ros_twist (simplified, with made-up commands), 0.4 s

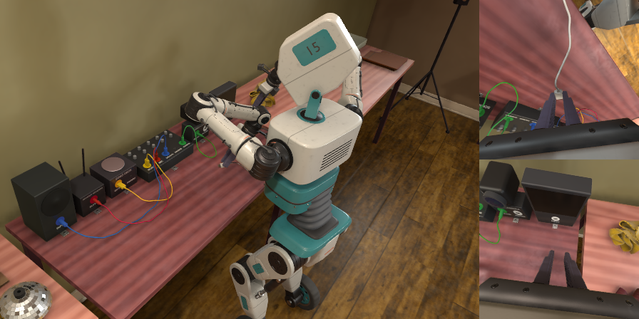R 536 -248 170, 38 8 -92, 20 -98 0, 26. L 354 107 105, 22 44 -87, -88 48 2, 18. Base. Camera -583 1074 1180, 52 -59 -61, -68 -72 11

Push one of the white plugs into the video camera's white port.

right_twist: {linear: {x: 0.000, y: 0.000, z: 0.000}, angular: {x: 0.00, y: 0.00, z: 0.00}}
right_gripper: {position: 0.026}
left_twist: {linear: {x: 0.168, y: -0.163, z: -0.001}, angular: {x: -0.03, y: -0.08, z: -0.69}}
left_gripper: {position: 0.000}
cmd_vel: {linear: {x: 0.000, y: 0.000}, angular: {z: 0.000}}
